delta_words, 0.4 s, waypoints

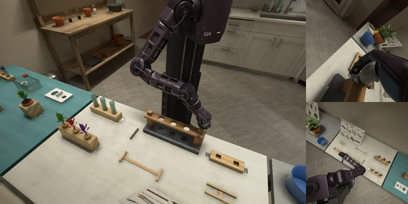R 237 593 502, 1 100 -10, 89 -5 -46, 6, tips 13 30 104, 20 48 105, 5 49 105, -8 34 51, -18 33 46. Base. Camera 724, 0 66 75, 100 0 0

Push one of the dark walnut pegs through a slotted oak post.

R left 3 near 5 close 6t501509497i499495498m500496499r500500498l500501497 B500500500
